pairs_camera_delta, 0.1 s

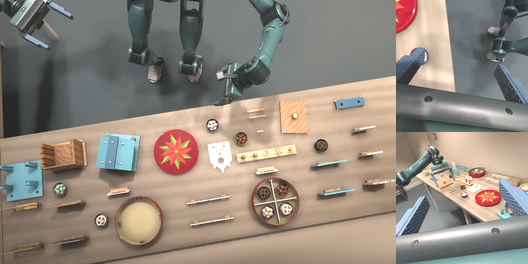R -427 -307 891, 87 49 -2, -48 86 -19, 110. L 75 -160 1062, -50 10 86, 14 -97 20, 110. Base. Camera 1182, 0 -20 -98

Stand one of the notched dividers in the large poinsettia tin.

R: position x=+0 y=+1 z=+0 rotation rx=+0.1 ry=+0.0 rz=-0.1 | L: position x=+0 y=+1 z=+0 rotation rx=+0.1 ry=+0.0 rz=+0.0 | base forward=+33 left=-10 turn_left=+1.2
